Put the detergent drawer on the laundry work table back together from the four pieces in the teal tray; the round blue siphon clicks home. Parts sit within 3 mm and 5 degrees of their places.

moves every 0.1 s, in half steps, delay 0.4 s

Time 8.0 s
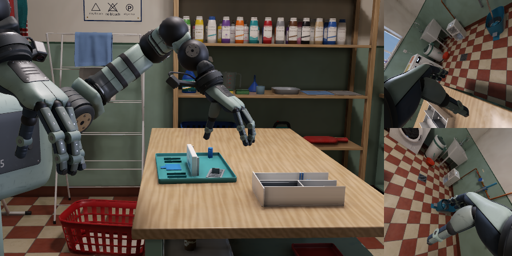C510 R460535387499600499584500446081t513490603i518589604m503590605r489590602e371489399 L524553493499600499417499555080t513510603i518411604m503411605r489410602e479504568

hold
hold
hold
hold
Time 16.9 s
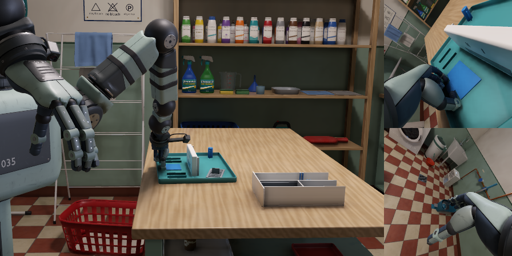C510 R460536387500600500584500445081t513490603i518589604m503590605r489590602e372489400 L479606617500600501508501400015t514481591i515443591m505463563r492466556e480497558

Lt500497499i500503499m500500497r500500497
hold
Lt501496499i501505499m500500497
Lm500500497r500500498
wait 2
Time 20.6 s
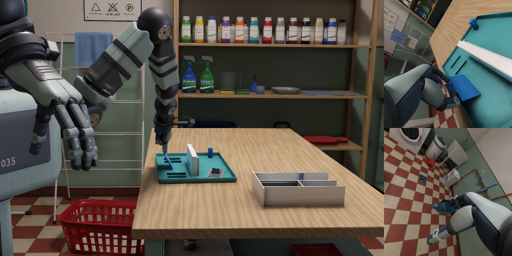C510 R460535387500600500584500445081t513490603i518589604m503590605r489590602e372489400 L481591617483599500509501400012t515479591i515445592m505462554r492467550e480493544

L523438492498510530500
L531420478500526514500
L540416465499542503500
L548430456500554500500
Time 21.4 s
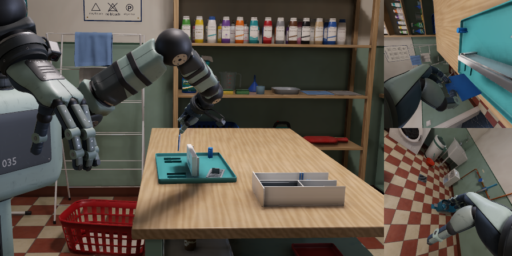C510 R460535387500600500584500445081t513490603i518589604m503590605r489590602e372489400 L496570613437577510484499401012t515479591i515445592m505462554r492467550e485500524

L555484456500560500500
L555488456500560500500
L555492456499560498500e473488479
L556496458499562498500
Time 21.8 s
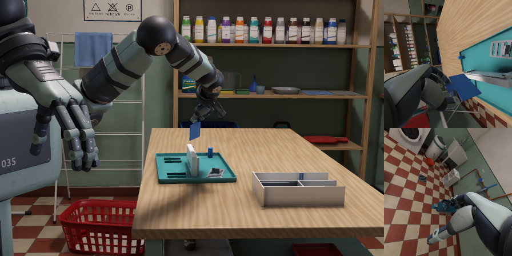C510 R460536387500600500584500445081t513490603i518589604m503590605r489590602e372489400 L509563603448576538441499419012t515479591i515445592m505462554r492467550e477495512

L554496459500562500500
L554498459500560500500
L555500460502560499500
L555504460502560499500
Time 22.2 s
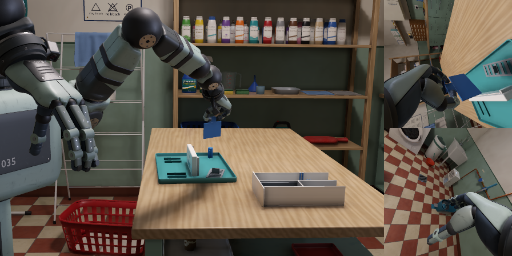C510 R460536387500600500584500445081t513490603i518589604m503590605r489590602e372489400 L523561594470577557411499454012t515479591i515445592m505462554r492467550e470492508

L555506460500562500500
L554506461500562500500
L555506463500560500500
L555508463500560500500
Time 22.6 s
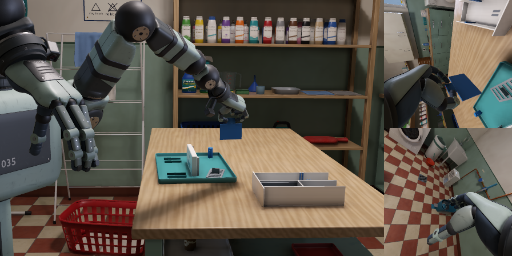C510 R460535387500600500584500445081t513490603i518589604m503590605r489590602e372489400 L536561584499576565400500499012t515479591i515445592m505462554r492467550e468488512

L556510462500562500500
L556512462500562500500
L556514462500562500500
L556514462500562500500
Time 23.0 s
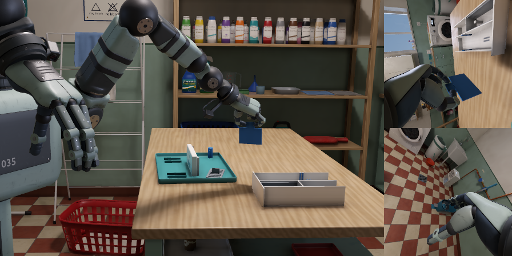C510 R460535387500600500584500445081t513490603i518589604m503590605r489590602e372489400 L550563575527577558410500543012t515479591i515445592m505462554r492467550e471486525

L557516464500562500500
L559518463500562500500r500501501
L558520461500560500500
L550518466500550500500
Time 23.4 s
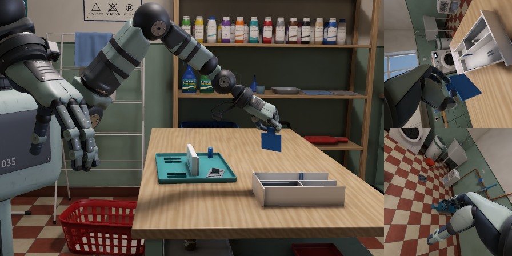C510 R460535387500600500584500445081t513490603i518589604m503590605r489590602e372489400 L563566566551577539439500579012t515479591i515445592m505462554r492467550e479491541

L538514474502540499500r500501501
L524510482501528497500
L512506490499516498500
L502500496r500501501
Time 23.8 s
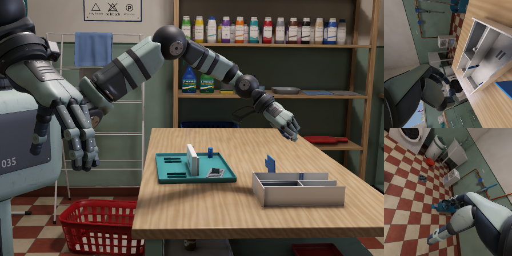C510 R460535387500600500584500445081t513490603i518589604m503590605r489590602e372489400 L577570557562577513480500598007t514476590i515450590m505462554r492468551e489508557

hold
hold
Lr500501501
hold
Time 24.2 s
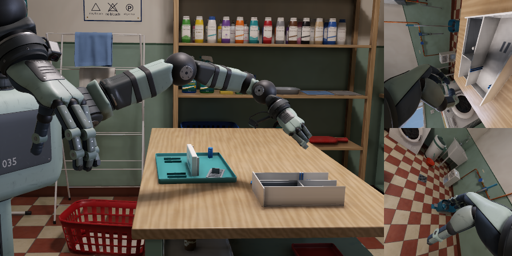C510 R460535387500600500584500445081t513490603i518589604m503590605r489590602e372489400 L582573554564577501498500600007t514476590i515450590m505462554r492469552e493520564

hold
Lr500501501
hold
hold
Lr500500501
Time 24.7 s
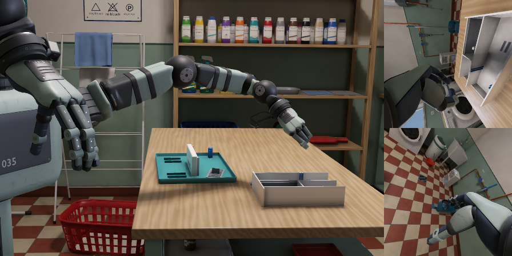C510 R460535387500600500584500445081t513490603i518589604m503590605r489590602e372489400 L582573554564577501498500600007t514476590i515450590m505462554r492471554e493520564

hold
Lr500501501
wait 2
Li500498500m500501504r500498500
Lt500501501i499497501m500500505r500496501
Lt500504501i499494501m500500505r500496501
Lt499507501i498491501m500500505r500497500
Lt499509500i499489500m500501504r500498500
Lt498511501i499489500
Lt499510503i499489501
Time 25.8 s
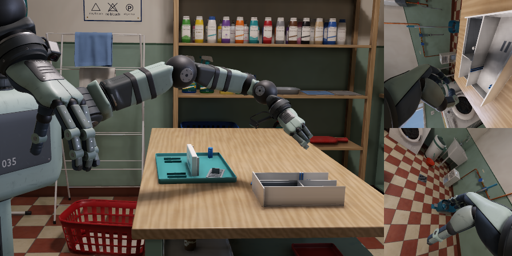C510 R460535387500600500584500445081t513490603i518589604m503590605r489590602e372489400 L582573554564577501498500600009t514477590i515447591m505463558r492469556e493520564

Lt499512507i499491504
Lt500513510i499489509
L494498499t500510510i499492510
L486500504499490503500t501500503i500506497
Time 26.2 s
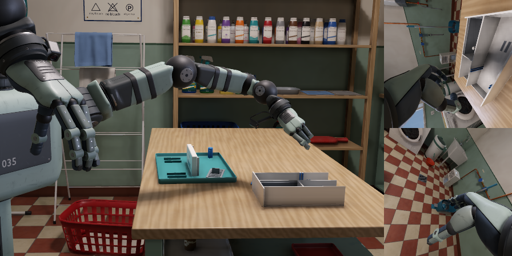C510 R460535387500600500584500445081t513490603i518589604m503590605r489590602e372489400 L582573554564577501498500600027t513489592i513433592m505464562r492467556e493520564

L474500514499474506500t501488491i501512491
L470496519498458508500t500488488
L470498519498444511500t500491490i501505496
L473502517497438514500t499494495i500501499
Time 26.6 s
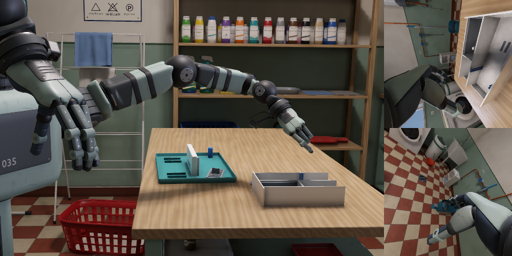C510 R460535387500600500584500445081t513490603i518589604m503590605r489590602e372489400 L581573554563578503495500600043t513500603i512425601m505464562r492467556e492518562

L477504517494438513500t500497498i500502500
L479504516491438513500i500502499
L481504515489438512500t500493498i501509497m500500498r500499498
L482506513488438510500t500500501i500501500m500500501r500499500
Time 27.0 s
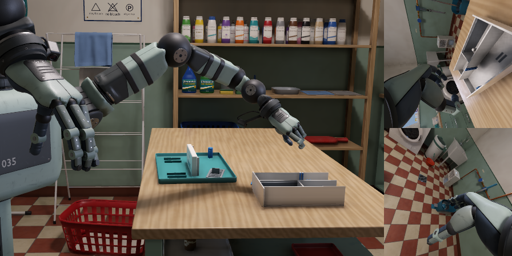C510 R460535387500600500584500445081t513490603i518589604m503590605r489590602e372489400 L575574559551583524458500591024t513487591i513436591m505464562r492467556e488503549

L482506513488438507500t500497500i500504500m500499500r500500499
L484506512488438507500t500502501i499496502m500500501r500500501
L484506512485438507500
L482508513483438503500
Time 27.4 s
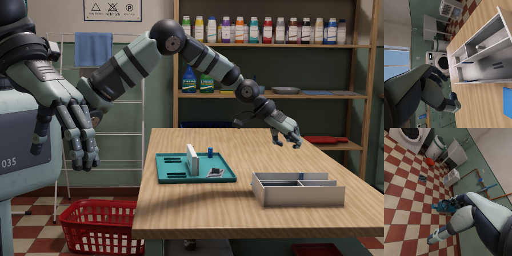C510 R460535387500600500584500445081t513490603i518589604m503590605r489590602e372489400 L570576562529589536421500562016t513482590i514442590m505464561r492466555e484497539

L482510516485438502500
L482510516486438500500
L485510517485438498500
L482512516483438496500e508512483
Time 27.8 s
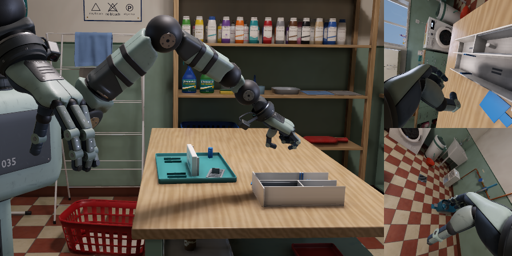C510 R460536387500600500584500445081t513490603i518589604m503590605r489590602e372489400 L566578565507593535402500519020t513483590i514438592m505464562r492466556e483495532

L480514517485438495500
L480514517487438494500
L480514517487438491500
L478518518486440490500
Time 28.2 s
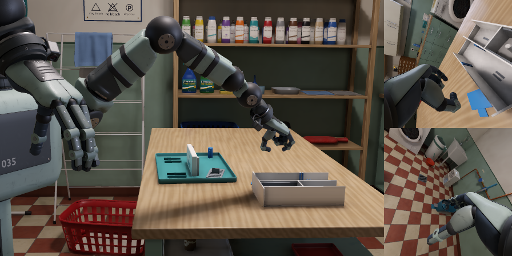C510 R460535387500600500584500445081t513490603i518589604m503590605r489590602e372489400 L562581569493597524404500472020t513483590i514438592m505464562r492466556e484497528

L477520519488440489500
L474526519490438488500
L472530520491438486500
L472534523494448490500
